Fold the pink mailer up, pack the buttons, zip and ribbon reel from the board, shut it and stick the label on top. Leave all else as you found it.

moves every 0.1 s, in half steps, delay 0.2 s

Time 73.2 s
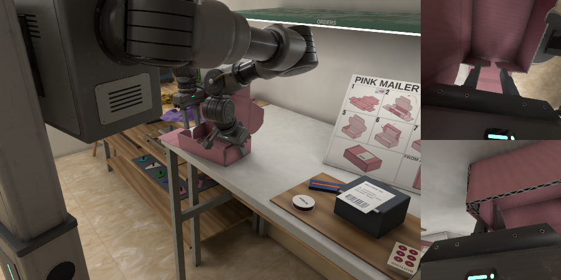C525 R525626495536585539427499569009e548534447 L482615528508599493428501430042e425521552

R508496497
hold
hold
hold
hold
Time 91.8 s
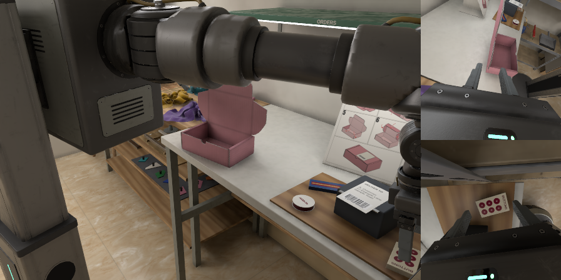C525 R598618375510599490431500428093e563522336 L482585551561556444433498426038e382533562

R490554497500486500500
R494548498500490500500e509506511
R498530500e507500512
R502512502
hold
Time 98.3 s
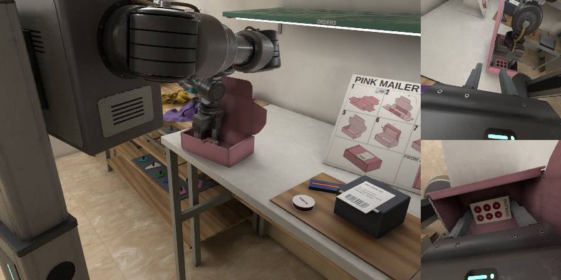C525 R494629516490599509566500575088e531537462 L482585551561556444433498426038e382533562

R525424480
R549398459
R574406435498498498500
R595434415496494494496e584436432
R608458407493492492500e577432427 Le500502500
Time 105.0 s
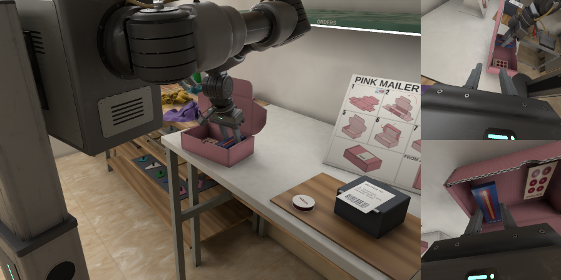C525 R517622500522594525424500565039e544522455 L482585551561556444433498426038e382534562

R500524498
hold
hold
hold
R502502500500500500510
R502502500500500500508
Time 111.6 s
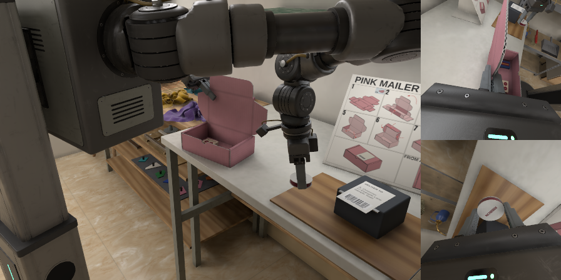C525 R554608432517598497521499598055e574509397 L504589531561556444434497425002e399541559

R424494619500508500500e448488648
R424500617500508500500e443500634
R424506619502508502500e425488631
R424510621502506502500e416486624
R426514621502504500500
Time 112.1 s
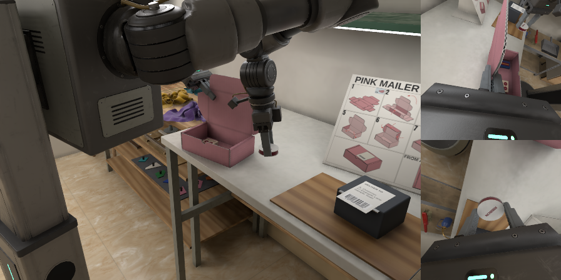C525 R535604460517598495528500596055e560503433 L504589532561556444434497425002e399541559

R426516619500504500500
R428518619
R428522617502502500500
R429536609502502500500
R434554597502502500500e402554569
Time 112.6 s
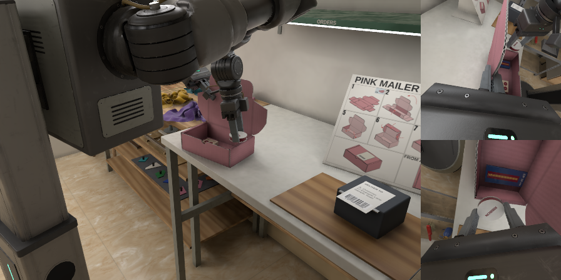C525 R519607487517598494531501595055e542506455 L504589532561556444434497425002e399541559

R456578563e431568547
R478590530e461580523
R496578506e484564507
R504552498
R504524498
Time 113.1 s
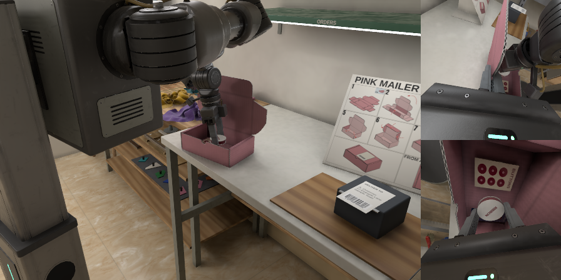C525 R505622507516598494532500595055e523520469 L504589532561556444434497425002e399541559

hold
R500500500
hold
hold
R500500500500500500510
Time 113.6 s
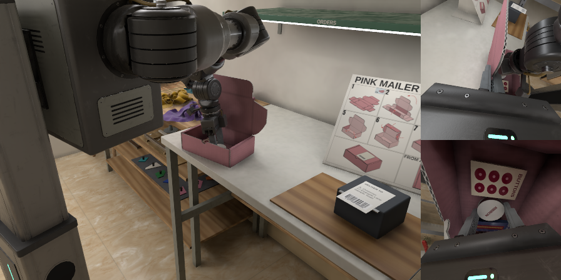C525 R505629507517598495532500595055e522526469 L504589532561556444434497425002e399540559

R500500500500500500508
hold
hold
R500474498
R498426496
R507396483504504506500
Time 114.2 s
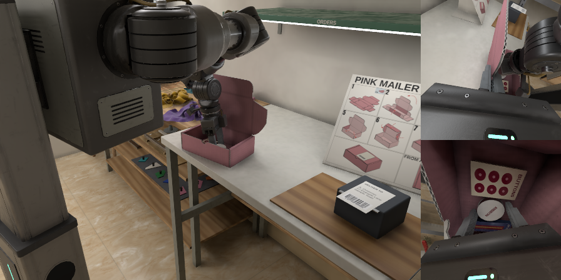C525 R505627507516598495532500595063e522525469 L504589532561556444434497425002e399540559

R522398462509510519500
R544422439516516533496
R563448422523520545500e670478348
R574464415528522552494
R581466420528524554500
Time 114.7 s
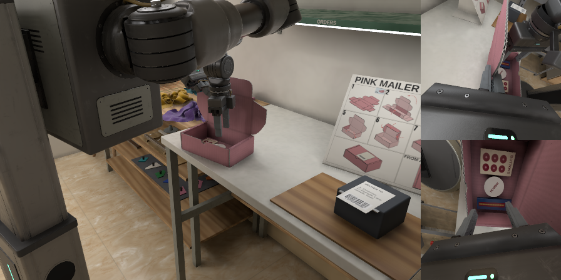C525 R512607497498600504541497591062e548511450 L504589532561556444434497425002e399540559

R588462440530524556497
R600460471530524556500
R610458503530524554500
R614460524530522554500
R607468547531516550500e509538459
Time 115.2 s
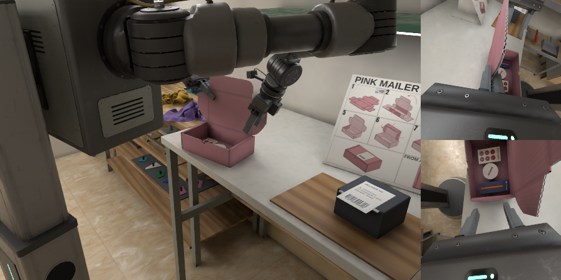C525 R535597485458585532560499580054e573519404 L504589531561556444434497425002e399541559

R599480573531510542500
R562492588526504530497
R506498590517502521497
R469502568509500511497
R458500533504500504500
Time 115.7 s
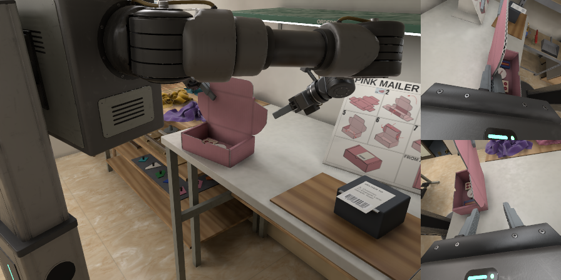C525 R554592502437558552565503576052e572529407 L504589532561556444434496425002e399541559

R464500500
R467500480
R464498474
R456498477
R449498489
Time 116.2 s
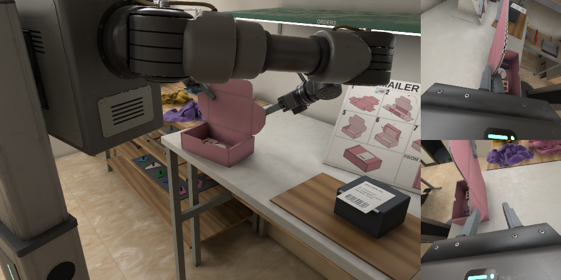C525 R546592504437556554566502575051e572532407 L504589531561556444434497425003e399541559

R442500504
R441500522500500500497
R442500534
R447504540500500502481
R455506541
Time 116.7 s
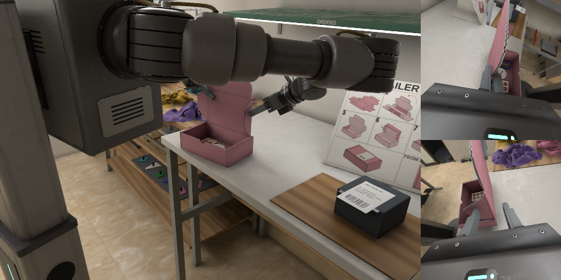C525 R534592504437556553566502575051e572534404 L504589532560556443433496426003e400540559

R468506534500500500478e490500537
R483506521e493498522
R497504510500500500482
hold
R504502502
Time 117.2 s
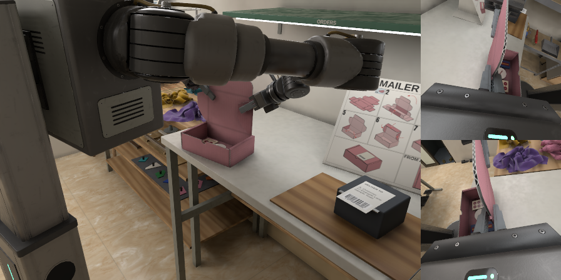C525 R526593511436556553565503576008e570535412 L504589532561556444434497425003e399541559

hold
hold
hold
L500500498500500500517
hold
hold
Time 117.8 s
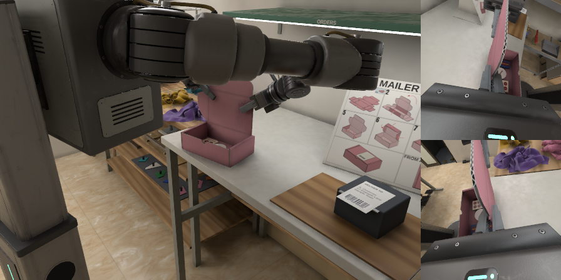C525 R526593511435556552564503576008e570535413 L504589532561556444434497425002e399541559

hold
hold
hold
L485496517500500500505
L457490545
L435486571500500498510e445470516
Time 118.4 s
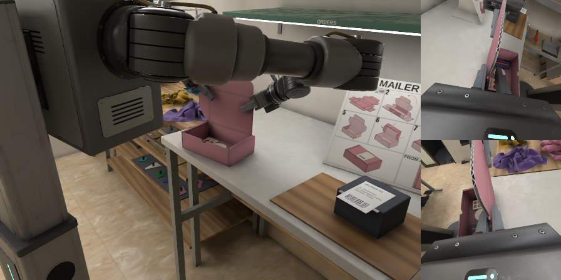C525 R527593512436556553565502576007e570535412 L504589532561556444434497425019e399541559

L427486583e445468514
L446498588500500500515
L476516590
R500502500500500500500 L512526563500500500503
L543530519
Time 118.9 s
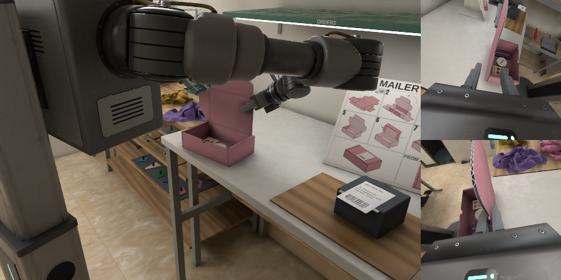C525 R526593512436556553565502576007e570535412 L490587550562556444434497425049e390534561

L549524483
L530512468
L509508461
L490502465
L479500461
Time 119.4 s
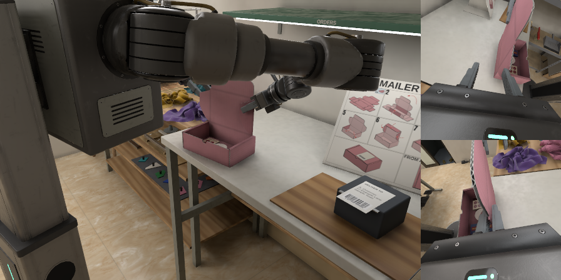C525 R527593511436556553565502576007e570535412 L497592552561556444434497425051e398537560

L481498453
L495498448
L510498447
L526500446500502500497
L539500449
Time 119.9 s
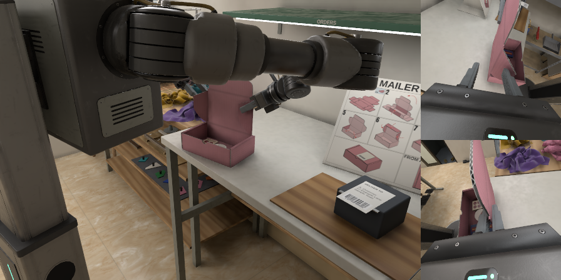C525 R526593511435556552564502577007e570535413 L494592543562556445435497424051e391540560

L545502455498500500480
L546504463
L536506475500500500478
L523506486
L510506495500500500491
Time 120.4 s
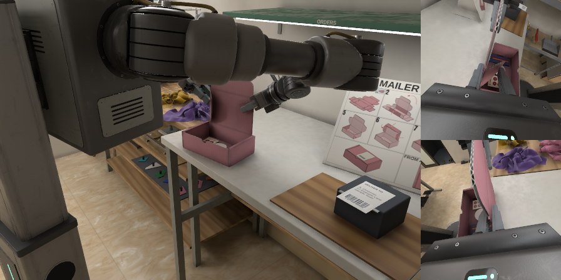C525 R527593512437556554566502575007e570536412 L502593532561556444434497425031e397543558

L504504500500500500494
L502504502500498500495
L502504502500498500500
hold
hold
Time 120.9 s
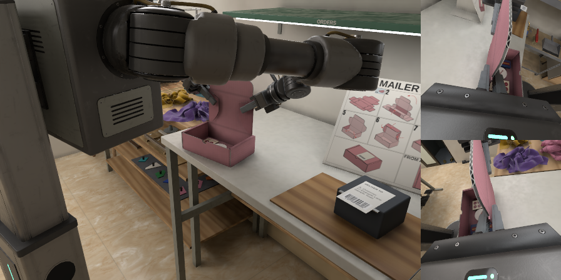C525 R526593511436556553565502576007e570535412 L505593530561556444433497426008e401543558

R491504493513502487500 L493506492513496489500e468506504
R483506481528502474500 L483506481528496476500e438516506
R472510472540502463500 L474512470540496463500e420530503
R470516468547502459500 L472516468547496459500
R472522470551502456500 L474522468549498455500
R472528470551502456500 L474526470549498455500
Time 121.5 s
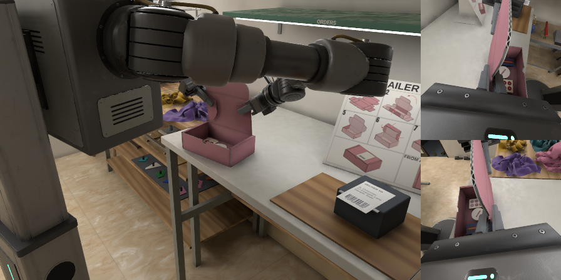C525 R523594507446555564563475574007e572539401 L501594526571555455435524428008e388547558

R474532472551502458500 L476530470549498455500
R474536474549500459500 L476534472547498455500
R478536477546500463500e477570459 L480532475541498459500
R483534483540502467500 L485530481536498466510
R489522491525502480500 L491520489522498476500
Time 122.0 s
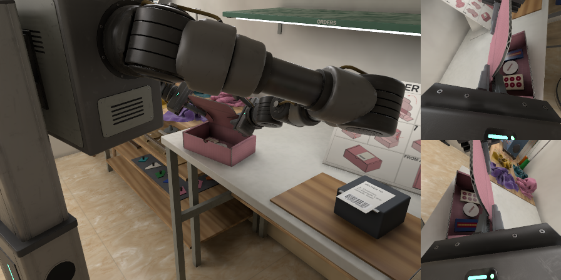C525 R517601500464539585544427552008e569554387 L495600519589539476454573450008e373563552

R496512496
hold
L494498504
L457492519
L420482537498500502496e423452511
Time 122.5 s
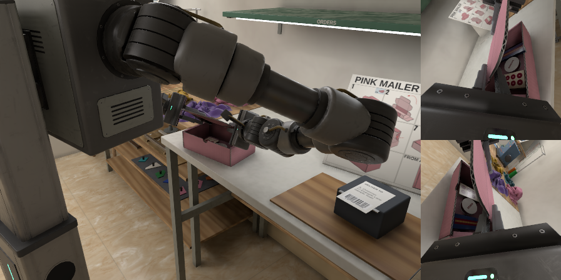C525 R515604498469530590534415540007e567559385 L493604517594530482465585460018e369568549

L409470544493496515500
L426460539488492529494
R500504500500500502500 L458454525483488543500
L481452513479484552500
L505452492478482556500
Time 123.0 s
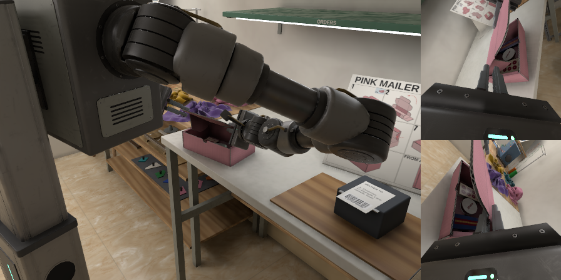C525 R515604499469531590534415540007e567559385 L477597525590540483456577454009e355552553

L522456470478482556497
L544458445480484555500e677402536
L559462426483484551495e702396516
L566462413485484549500
L566470409485486545500
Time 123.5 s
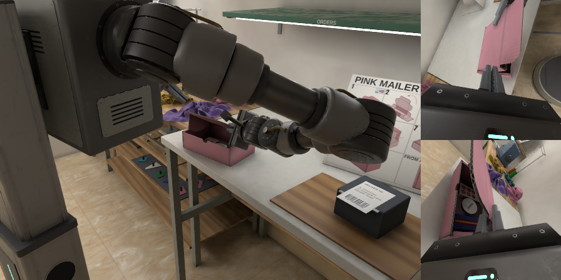C525 R515604499469530590534415540007e567560385 L479587520570570483438546436003e376535561

L564492404488490533500
L560514404493494520500
L547526421
L534526442
L514528463502500498500e537516477
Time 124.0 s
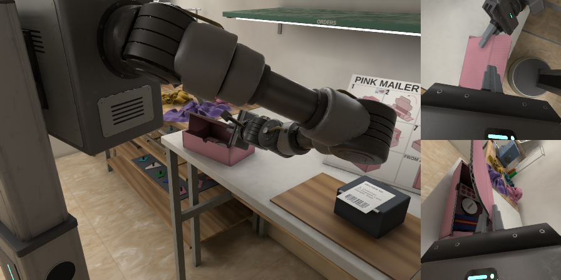C525 R515604498469530590534415540007e567560385 L496584495546587480435518426000e425520552

L496534476504500496500e517518489
L485546483511500489500
L485556485517500485500
L496560494519500483500
L504560506519500483500
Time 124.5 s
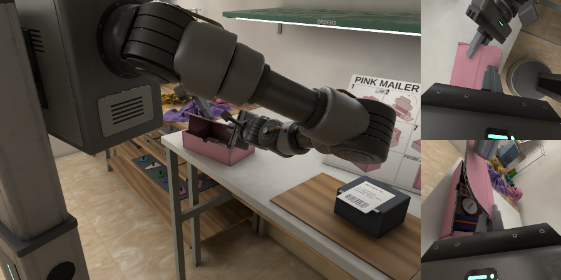C525 R515604498469530590533414540007e567560385 L498593488550586485436524427000e431526549

L513554517521500485500
L520542525519500485500
L522530529517500487500
R498498498 L522520527513500489500
L515512521
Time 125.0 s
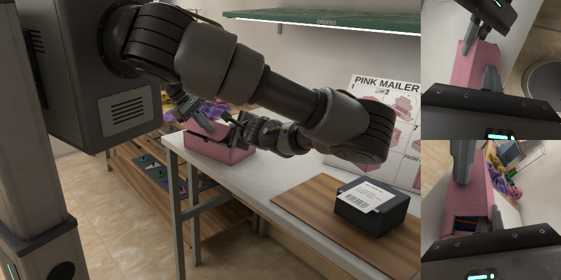C525 R515605499470530590533414540007e567560385 L500604489561580497441543432000e431537547

hold
hold
hold
R494506494508498495500 L500512504
R491514493517498489500 L498520502
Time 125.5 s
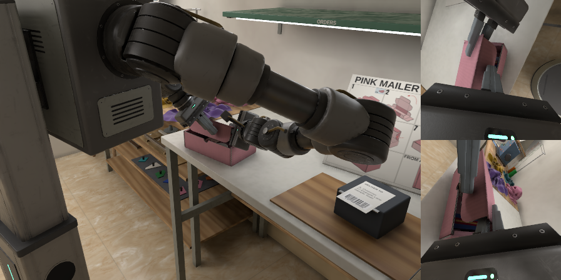C525 R516604499470530591534414540007e566560385 L502606492565576502443550435000e428542547

R489520491523498484500 L496524500
R489520491521498485500 L494518496
R493514492513498489500 L485498485496498504500
R496510494 L478470477491498509500
R498506496 L485434493491498515500e538408497
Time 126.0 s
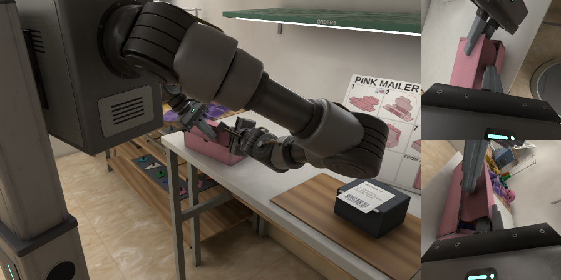C525 R514607498473520594524406526007e563567383 L501610491564577501442549435000e428545547

L499420522493496518500
L520444559497498522500
R500504498500500500511 L529488580497500522500
L523522567
R502504496 L509534538
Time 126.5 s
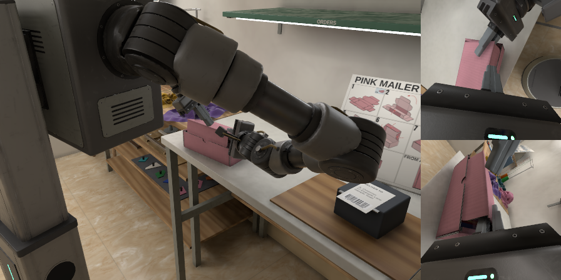C525 R514608497472519594522406525007e562568383 L501597496552585498438537431000e431527549

R510498475 L499526512
R521490448500500502497
R529486428
R533486426e513460431
R523492450 L500502500
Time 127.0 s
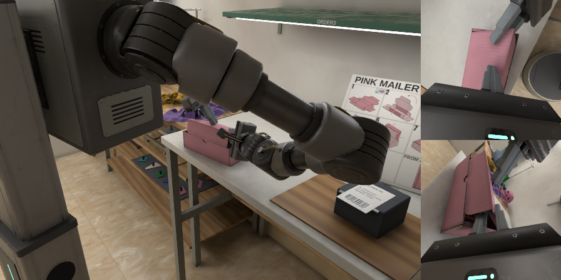C525 R516607491472519594522406526018e564564375 L503602503549587497436534431000e428531550

R509496479 L500502500
hold
hold
hold
hold
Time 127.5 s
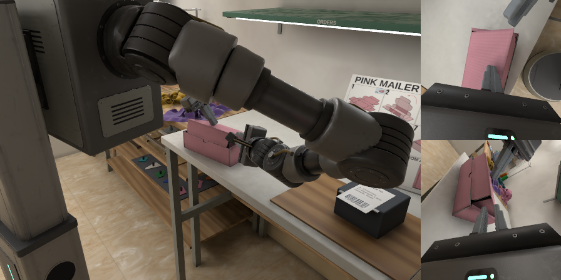C525 R520606482472519594522406526016e565560369 L503602503549587497436534431000e428531550

hold
R530474466503526490505 L496516496500502500500
R559450430509552479508 L493530492
R576452403510568475500 L491538491
R579468394512572473500 L493534490
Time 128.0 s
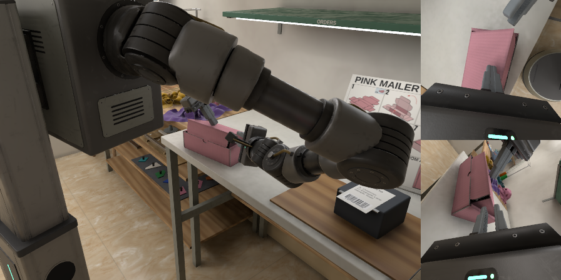C525 R522604481477519596522405524016e565560366 L503603503549587497436534431000e428532550

R583482386510570475500e446552442 L494534494
R582488380510564477503e444546440 L496530498
R576492373509550481500e444518420 L498524500
R569496367507538485500e447488399 L500514500
R565496365505526490500e459456399 L500506500
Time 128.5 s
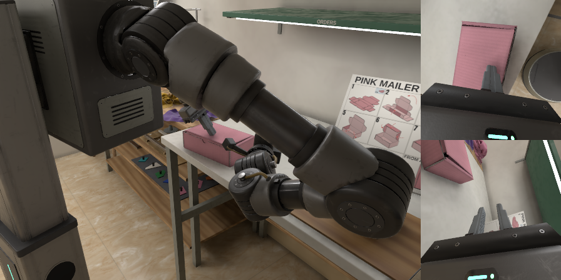C525 R543596452539508592509400505027e551568343 L501612501549587497436534432000e427540549

R563498365503520492500e466440408
R561498370504518494500e475432420
R562502372504516494500e475436433
R560510372502512496500e480438447
R556518374502508498500e483446457
